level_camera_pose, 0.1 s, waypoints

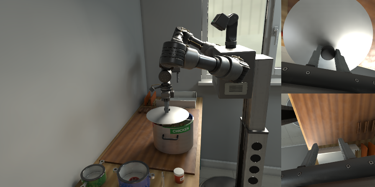R 222 396 1472, 0 100 0, -97 0 23, 54. L 118 459 1074, 0 100 0, 22 0 98, 35. Base. Camera 709, -3 31 95, 100 9 0
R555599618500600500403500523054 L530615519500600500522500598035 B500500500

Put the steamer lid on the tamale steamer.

R556599618500600500403500523054 L535616520500600500522500598025
